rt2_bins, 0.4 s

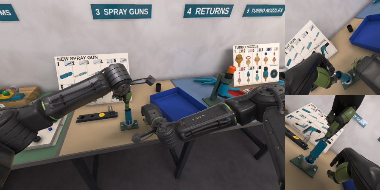R 535 -112 839, 57 7 -82, 81 11 57, 4, tips 15 33 124, 16 60 125, 6 44 74, -10 40 66, -21 40 59. L 547 -35 920, 1 1 -100, -100 9 -1, 6, tips 15 -32 124, 15 -62 126, 7 -43 74, -10 -40 66, -21 -39 59. Base. Head -11 35. Camera 109 -19 1284, 80 -16 -58, -20 -98 0

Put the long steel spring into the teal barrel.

0 128 128 128 128 128 128 245 128 128 128 128 128 128 128 128 128 128 128 128 128 128 128 128 128 137 128 128 128 240 128 128 128 128 128 128 128 128 128 128 128 128 128 128 128 128 128 128 128 128
